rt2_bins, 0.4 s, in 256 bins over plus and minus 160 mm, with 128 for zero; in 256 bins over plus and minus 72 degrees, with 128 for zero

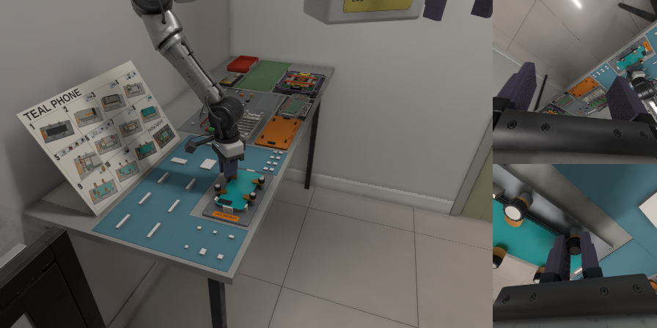R 219 -459 850, 1 0 -100, -97 -26 -1, 17. L 444 -66 1290, 0 0 -100, 0 -100 0, 94. Base. Camera 1007 -599 1413, -80 20 -56, 24 97 0

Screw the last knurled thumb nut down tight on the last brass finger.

0 128 127 128 129 128 88 167 128 128 128 128 128 128 0 128 128 128
